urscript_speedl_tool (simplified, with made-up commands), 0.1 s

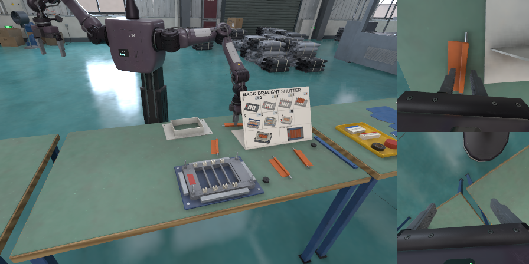R -715 237 1066, 0 100 0, 97 0 -26, 110. L 243 618 1092, 0 100 0, 9 0 -100, 29. Base. Camera 1449, 2 54 84, 100 -3 0

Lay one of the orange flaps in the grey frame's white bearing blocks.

right: speedl(in_tool([0.000, 0.000, 0.000, 0.00, 0.00, 0.00]), a=5)
right: rq_move(0)
left: speedl(in_tool([-0.006, 0.004, 0.058, 0.04, 0.03, 0.00]), a=5)
left: rq_move(188)
set_base([0.000, 0.000, 0.00])
